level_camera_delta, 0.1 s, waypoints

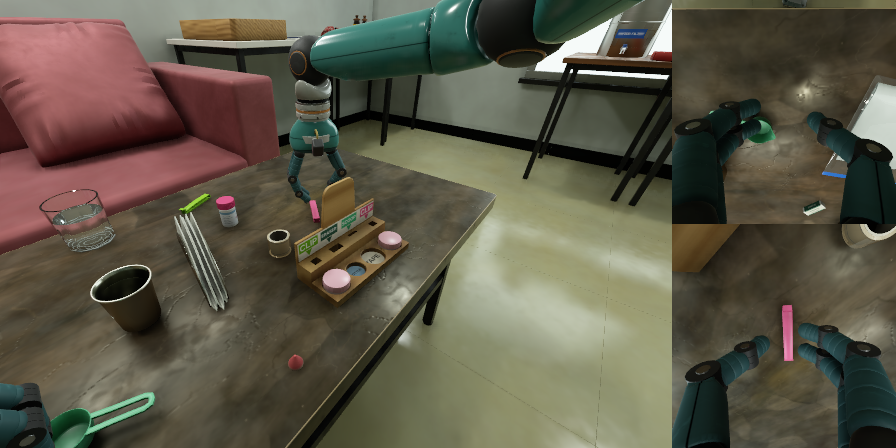R -40 277 534, 0 100 -1, -98 0 -20, 28, tips 0 -23 145, 12 22 147, -12 22 147. L -243 255 51, 1 100 -1, -69 0 -72, 46, tips 0 32 145, 12 -31 146, -12 -31 146. Base. Head -34 34. Camera 337, 0 56 83, 100 0 0

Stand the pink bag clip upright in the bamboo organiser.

R496506499501501500499t500500500i500500500m500500500 L500500500501501500499t500499500i500501500 B500500500 E502500
